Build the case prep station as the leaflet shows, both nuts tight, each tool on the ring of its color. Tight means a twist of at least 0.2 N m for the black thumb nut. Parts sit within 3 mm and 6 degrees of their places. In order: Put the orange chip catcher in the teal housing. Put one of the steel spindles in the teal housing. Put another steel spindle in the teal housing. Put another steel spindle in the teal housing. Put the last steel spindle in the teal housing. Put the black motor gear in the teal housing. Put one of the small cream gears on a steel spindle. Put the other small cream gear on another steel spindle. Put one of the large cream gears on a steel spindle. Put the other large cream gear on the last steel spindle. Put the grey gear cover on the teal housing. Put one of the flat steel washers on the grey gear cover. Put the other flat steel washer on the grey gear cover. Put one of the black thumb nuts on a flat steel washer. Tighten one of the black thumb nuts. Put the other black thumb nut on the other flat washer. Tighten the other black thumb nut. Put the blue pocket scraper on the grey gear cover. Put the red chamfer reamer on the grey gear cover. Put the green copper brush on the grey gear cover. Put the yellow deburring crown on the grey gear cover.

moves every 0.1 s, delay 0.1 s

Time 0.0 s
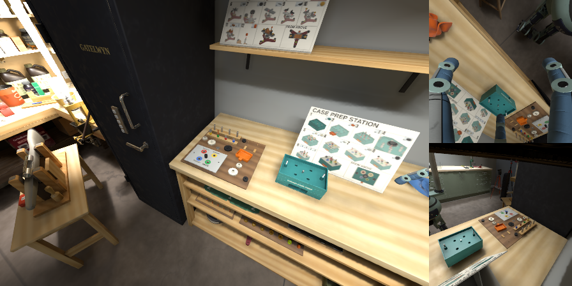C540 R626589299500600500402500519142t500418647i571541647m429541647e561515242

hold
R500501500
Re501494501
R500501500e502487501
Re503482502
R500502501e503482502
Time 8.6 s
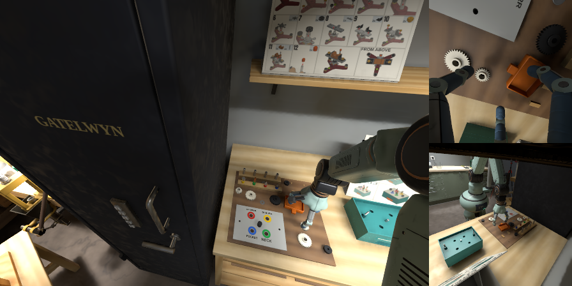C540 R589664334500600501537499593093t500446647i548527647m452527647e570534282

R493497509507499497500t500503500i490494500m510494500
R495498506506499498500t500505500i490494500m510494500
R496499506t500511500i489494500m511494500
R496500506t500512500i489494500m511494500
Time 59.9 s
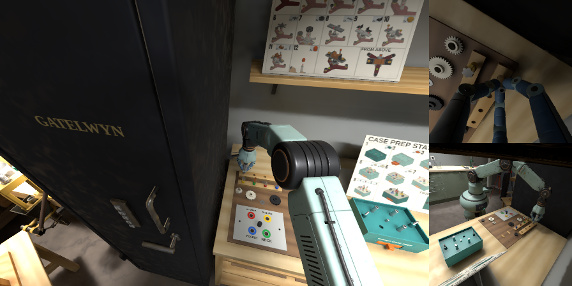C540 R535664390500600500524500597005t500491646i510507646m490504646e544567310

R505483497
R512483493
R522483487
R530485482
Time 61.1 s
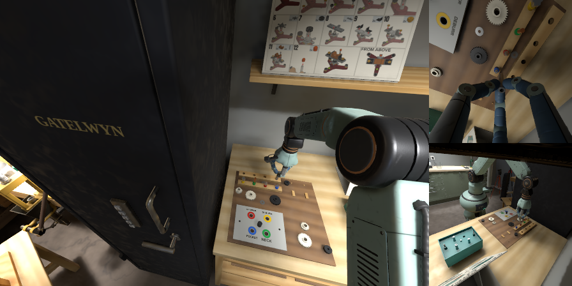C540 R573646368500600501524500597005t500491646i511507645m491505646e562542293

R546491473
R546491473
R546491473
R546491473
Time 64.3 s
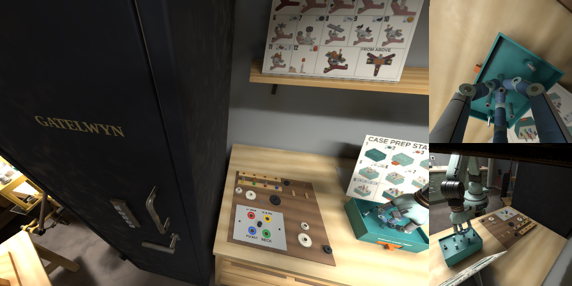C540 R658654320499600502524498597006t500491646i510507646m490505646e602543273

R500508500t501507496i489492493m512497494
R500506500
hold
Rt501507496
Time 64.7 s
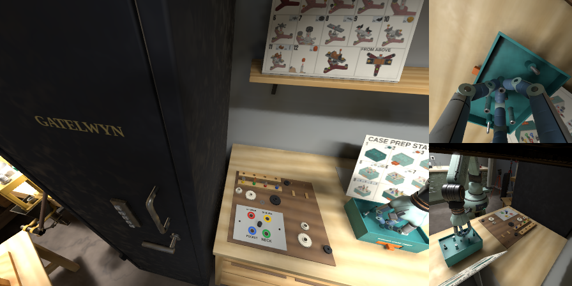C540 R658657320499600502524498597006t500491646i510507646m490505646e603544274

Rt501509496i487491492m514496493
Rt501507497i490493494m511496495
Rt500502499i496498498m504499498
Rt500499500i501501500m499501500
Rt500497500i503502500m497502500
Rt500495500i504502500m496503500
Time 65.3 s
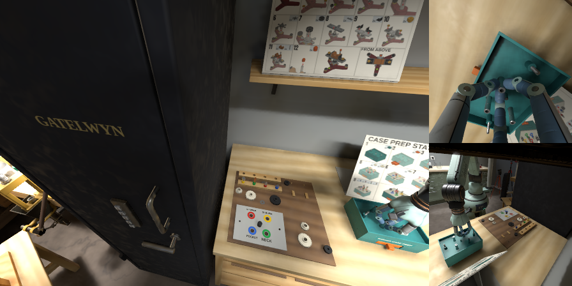C540 R658657320499600502524498597008t500489646i512508646m489505646e603544274

Rt500492500i506503500m494504500
Ri504501500m496503500
hold
R500499500i500499501
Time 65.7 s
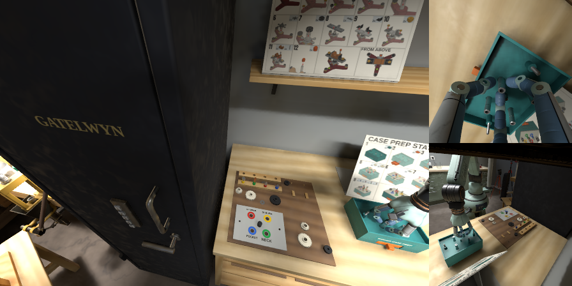C540 R658657320499600502524498597021t500482646i517510646m484509646e603545274

R500494500
R500488500
R500482499
R500479500
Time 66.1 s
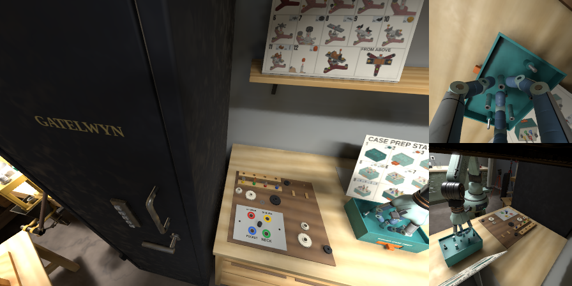C540 R658652320499600502524498597021t500481646i516509647m484509646e601542273

R500482500
R500487500
R500493500
hold
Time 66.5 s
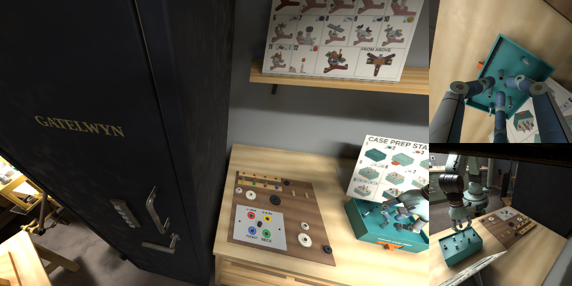C540 R658646319499600502524498597021t500481646i516509647m484509646e600540271

hold
Rt500499501i501500500m499500501
Rt500491504i508505503m492505504
Rt500474506i526515505m475515506
Rt500453504i543525503m459524503
Rt500450498i546527497m455526497
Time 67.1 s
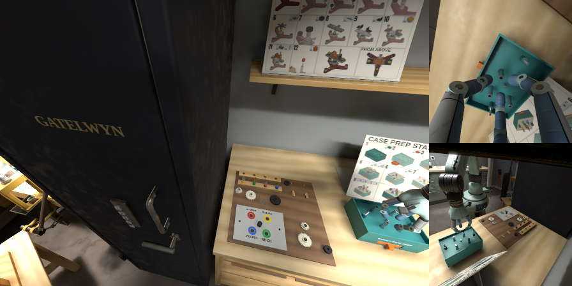C540 R658646320499600502524498597040t500472650i524514650m476514650e600540271

Rt500464495i533519494m466519494
Rt500479495
Rt500490497
Rm497502499
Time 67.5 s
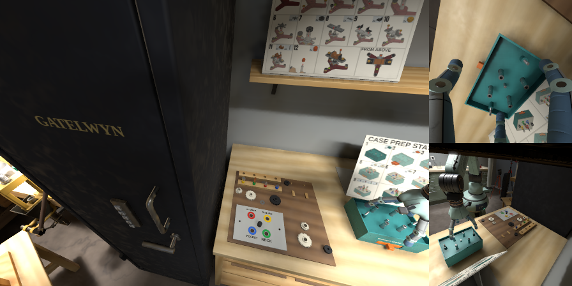C540 R658646320499600502524498597142t500419648i569540647m431540647e600540271

R499500501t500506500i495497500m505498500
R492501503t500513500i490494500m510494500
R483502507i490494500m510494500
R473502511t500509499i491495499m509495499
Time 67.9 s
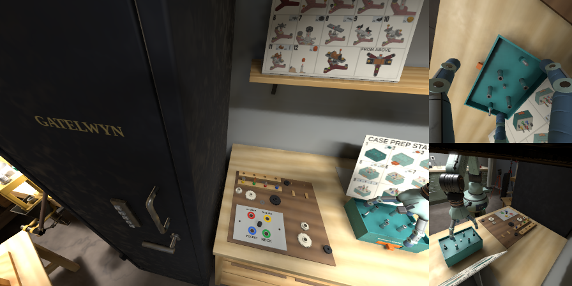C540 R656647320499600502524498597135t500423648i565538647m434538647e599540272

R465503514t500506499i490494499m509495499
R458503517t500506500i490494500m510495500
R455504518t500506500i489494500m510494500
R453504519t500507500i489494500m511494500
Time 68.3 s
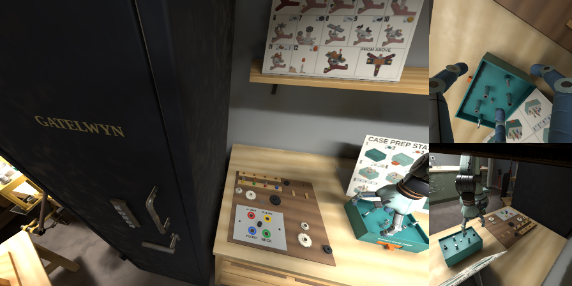C540 R642648326500600502524498597110t500434647i553530646m446531646e592536274

R453504519499500500500t500508500i489494500m510494500
R452505519t500508500i489494497m510494499
R453505519t500509500i490494493m510494495
R453504519t500509500i489493489m510494492
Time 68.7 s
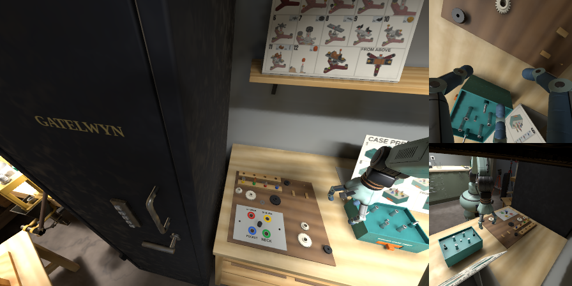C540 R621650334500600501524499597085t500443647i540523646m458524646e582534277

R453504519500499501500t500509500i489493489m512493487
R452505519t500511495i490494492m510494490
R453507519t500512492i491495497m510494494
R453508519500500500500t500512489i494497499m508496498
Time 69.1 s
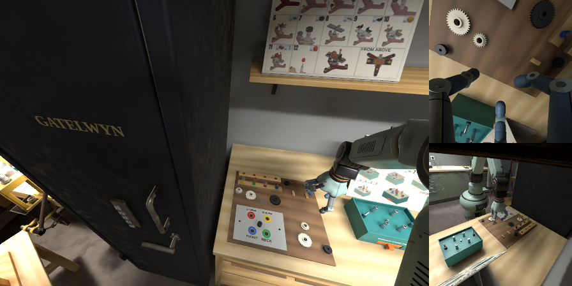C540 R601652342500600501523499597056t500455646i526515634m472516634e573533280

R453510519t500513490i496498500m505497500
R455513518t500510493m503498500
R458516517t500508497
R465521514t500505499
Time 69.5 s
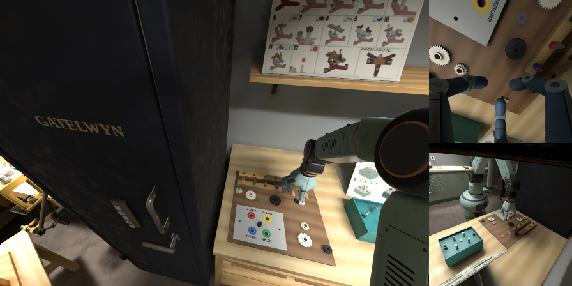C540 R578657350501600500523500597034t500472633i520512633m479512633e563537288

R475524511t500498502i499499499m501499499
R487523506t500496501i496497498m504498498
R496518502t500503500i499500500m500501500
R500510500i501501501m499501501
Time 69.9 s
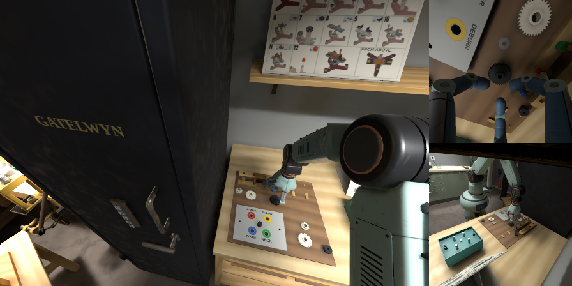C540 R569666354500600500523500597032t500472634i519511632m481511632e561542293

Rt500505499i502501501m498501501
Rt500502499
hold
R500501500
R499506499
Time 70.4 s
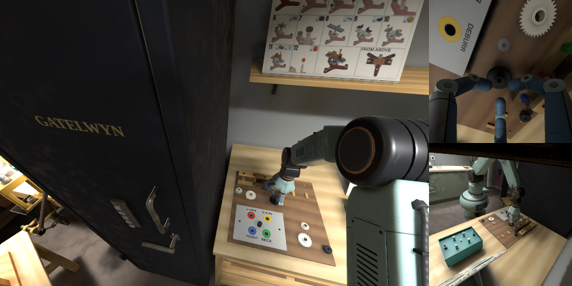C540 R568669354500600501523499597029t500477633i520511633m480511633e561543294

R498512498499500500500
R499515499
R500513500
R500507500
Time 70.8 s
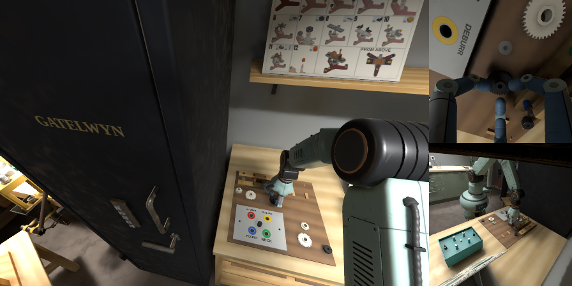C540 R568673354500600500523500597029t500477632i520511633m480511633e561545296

hold
hold
R500500500
Rt500505500i495498500m504498500
hold
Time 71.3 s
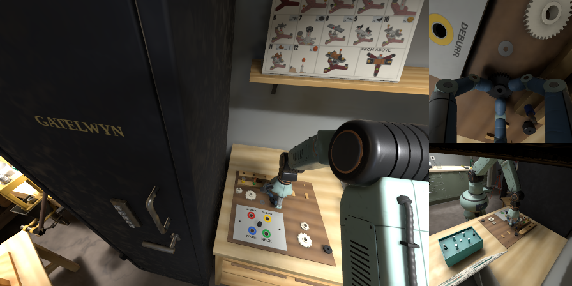C540 R568675354500600500523500597028t500478632i519511633m480511633e561546297

Ri495498500m504498500
Rt500504500i495497500m504497500
Ri496497500m504497500
Rt500503500i496497500m504497500
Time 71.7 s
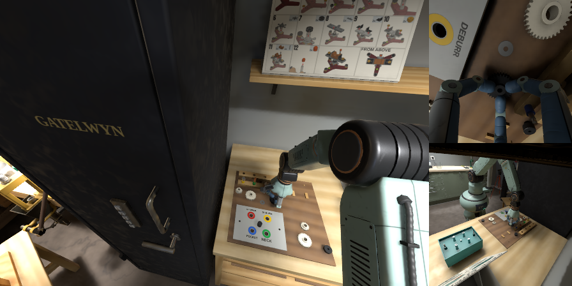C540 R568675354500600500523500597016t500484633i513508633m485508633e561546297

Rt500499500i500499500m505498500
Rt500504497i494496495m506497495
Rt500509494i487493490m512493490
Ri486493489
R500499500i487493491m510494492
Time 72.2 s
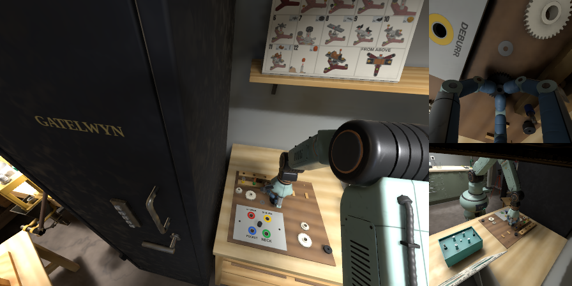C540 R568675354500600500523500597013t500484632i513507633m488507632e561546297

R500494500
R501487500i488493491
R506481498
R513477496
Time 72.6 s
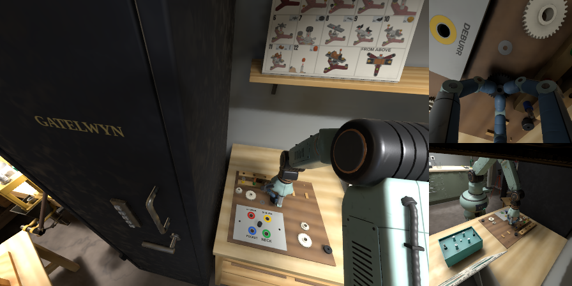C540 R568672354500600500523500597013t500484632i512507633m487507632e561545296

R525475492
R537475488
R545479486
R548483486500499500500
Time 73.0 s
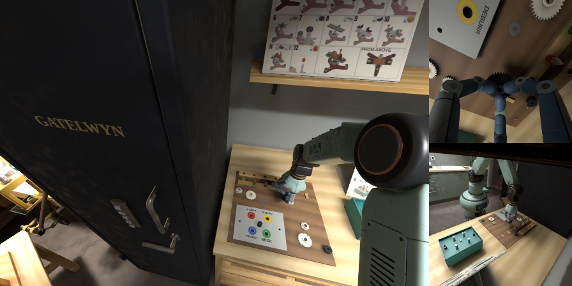C540 R581660350500600500523500597013t500484632i512507633m487507632e567537287

R550485486
R551487485
R551489485
R551490484t500509494i488491490m511494492
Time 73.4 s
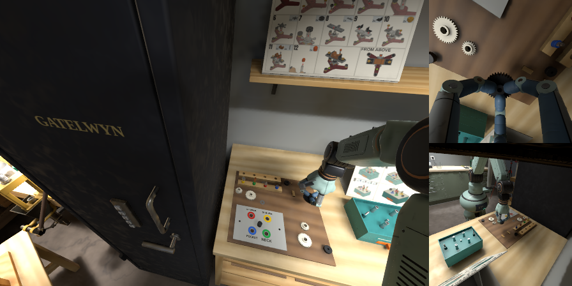C540 R600655345500600500522500598013t500484632i512507633m487507632e574536283

R551491484
R551491484t500510493i487491489m512493491
R551491485t500511493i486490488m513493490
R552492485t500512492i485490487m514492489
